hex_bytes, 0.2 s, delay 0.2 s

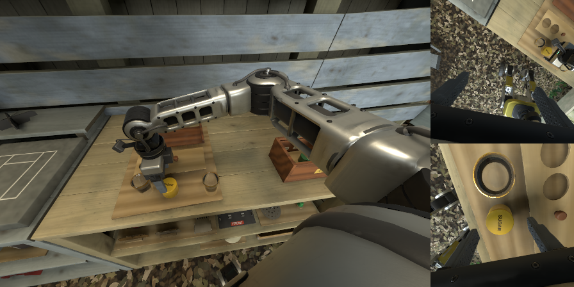R -164 399 261, 0 100 1, -18 -1 98, 82. L -379 -11 79, 0 100 0, 88 0 47, 110. Base. Head -28 44. Camera 495, 0 70 72, 100 0 0

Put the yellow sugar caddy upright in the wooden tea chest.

7D77D08F681C804801419800800800800800800000800800800800800
